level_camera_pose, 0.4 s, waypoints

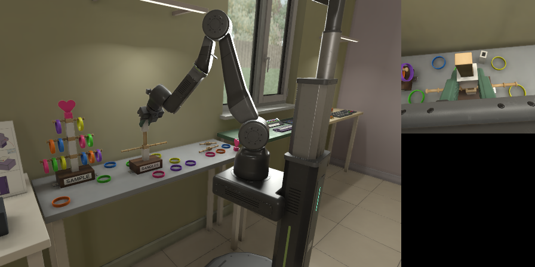R -270 282 1167, -45 71 54, 77 0 64, 28. Base. Camera 522, 1 27 96, 100 -3 0
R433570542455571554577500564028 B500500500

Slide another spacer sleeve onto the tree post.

R433585542455571554576500564000
